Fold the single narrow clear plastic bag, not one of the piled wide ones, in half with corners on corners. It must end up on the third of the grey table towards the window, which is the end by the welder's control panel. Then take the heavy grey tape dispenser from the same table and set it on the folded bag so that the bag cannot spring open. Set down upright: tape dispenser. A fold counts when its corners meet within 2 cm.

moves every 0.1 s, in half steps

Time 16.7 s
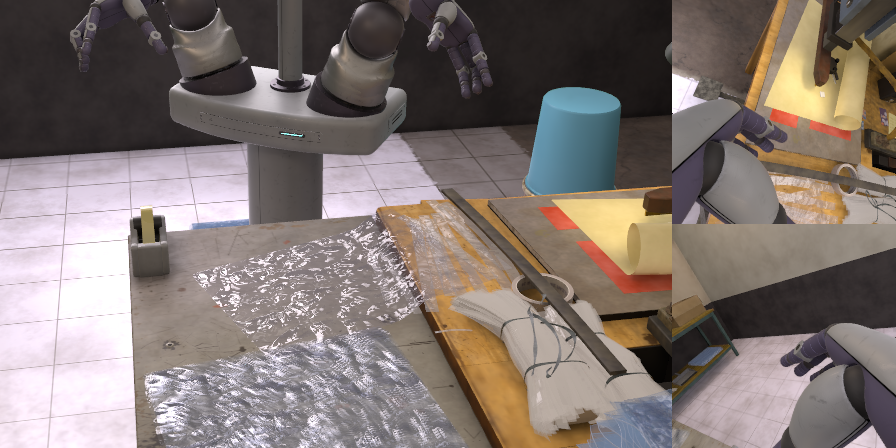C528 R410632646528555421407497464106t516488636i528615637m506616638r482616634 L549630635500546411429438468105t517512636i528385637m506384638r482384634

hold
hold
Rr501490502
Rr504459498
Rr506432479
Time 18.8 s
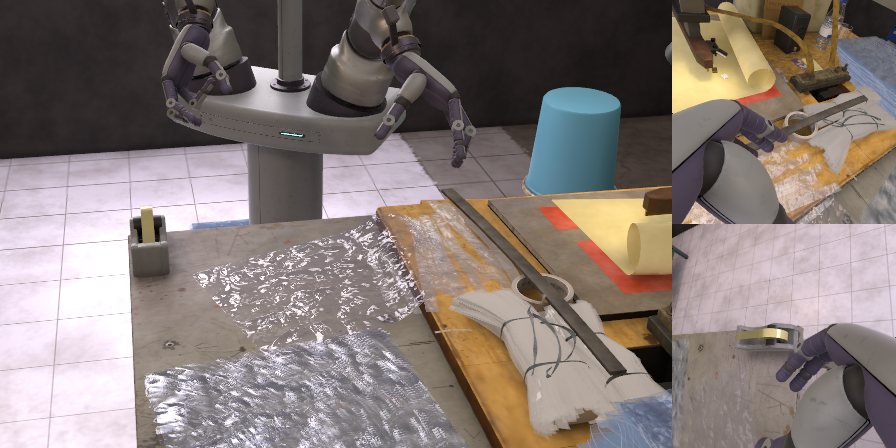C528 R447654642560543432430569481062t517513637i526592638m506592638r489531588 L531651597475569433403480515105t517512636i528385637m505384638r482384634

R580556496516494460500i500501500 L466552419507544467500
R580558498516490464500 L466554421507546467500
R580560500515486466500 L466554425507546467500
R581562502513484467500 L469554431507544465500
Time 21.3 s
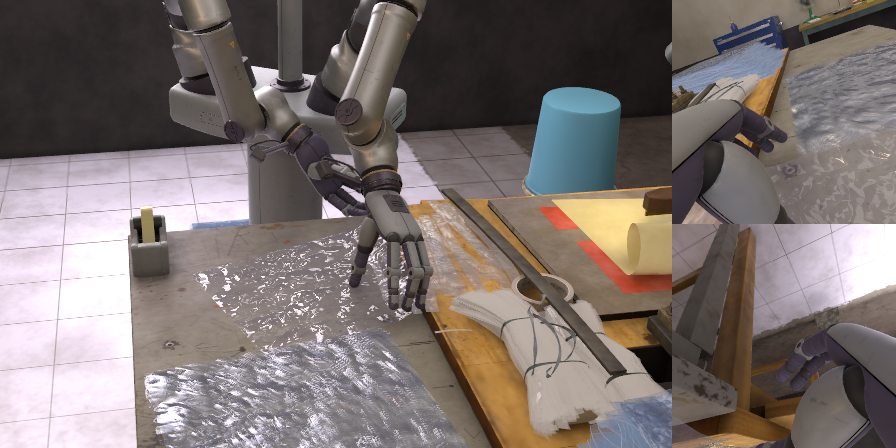C528 R511702654571502429530590532066t517510637i526593638m506593638r489531588 L515694564484592465450523584105t518511636i528385637m505384638r482384634

L499512532
L500510544t493504498
L499510550t492506498
L499512550t491508497
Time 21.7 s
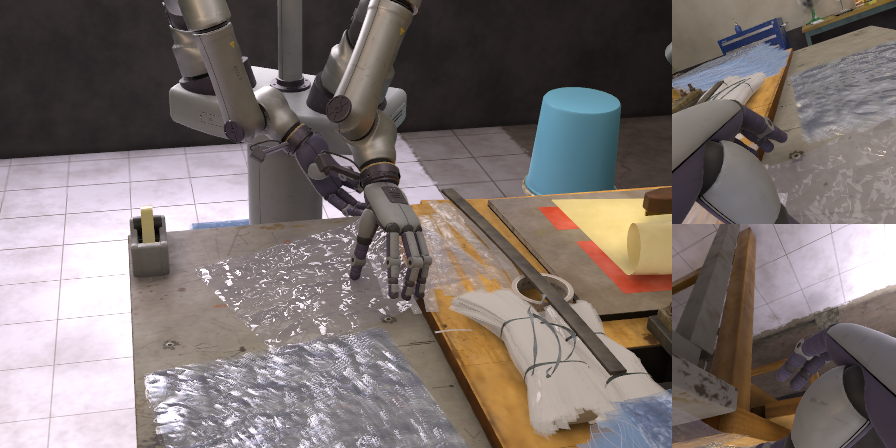C528 R511702654571502429530590532066t517510637i526593638m505593638r489531588 L516694571485592464450525583105t520507637i528385637m505384638r482384634

L501512550t491509497
R498500500502500500500 L502508542t491509496
L501500528t491508496
L489484511500502498500
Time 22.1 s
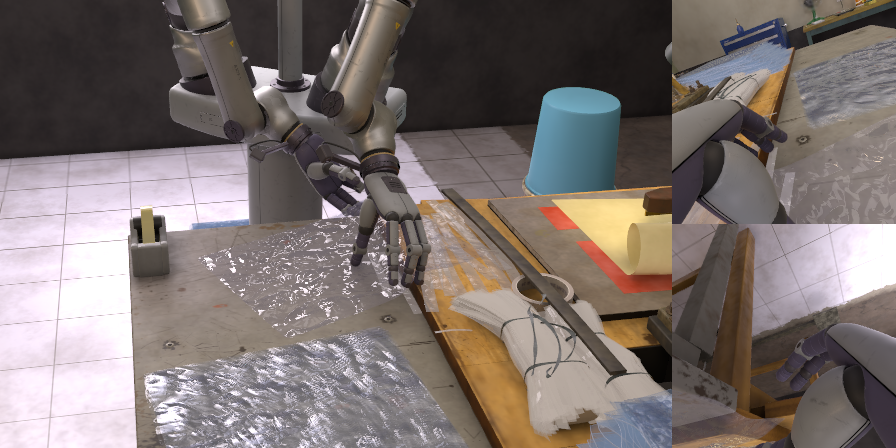C528 R511702654571502429530590533066t517510637i526593638m506593638r489531588 L516694579485592464450525583105t513516634i528385637m505384638r482384634

L473468495500506500500
L450462481502510504500t503497502
L427472471505512508500t506496503
L408486467507514509500
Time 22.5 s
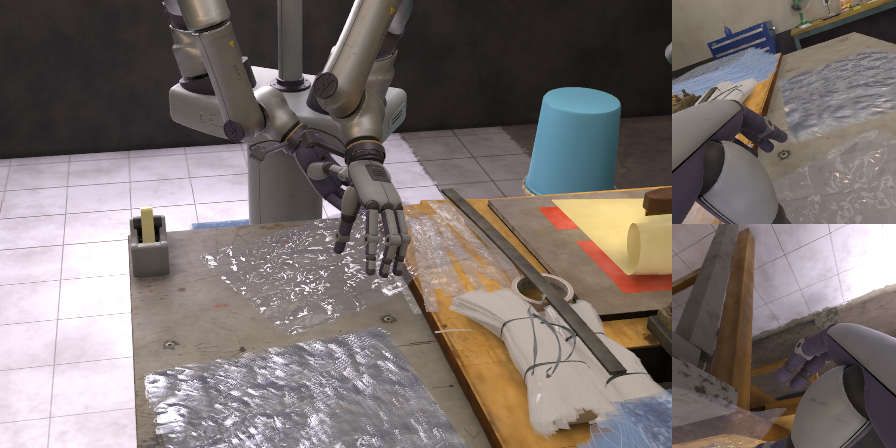C528 R511702654571502429530590533066t517510637i526593638m506593638r489531588 L505688576481592467455522586105t514514635i528385637m505384638r482384634

L404500466507516509500t503498501
L402506464505516508500
L402508464505514508500
L404508466505514510500
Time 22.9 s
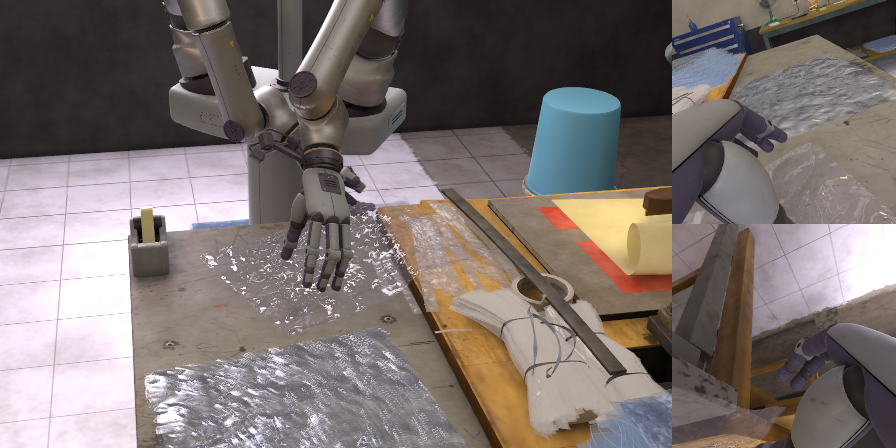C528 R511702654571502429530590533066t517510637i526593638m505593638r489531588 L484689569472592474464515592105t516512636i528385637m505384638r482384634

L406510463505514510500
L421508470505512508500
L445506477503508506500
L471502487500504504500
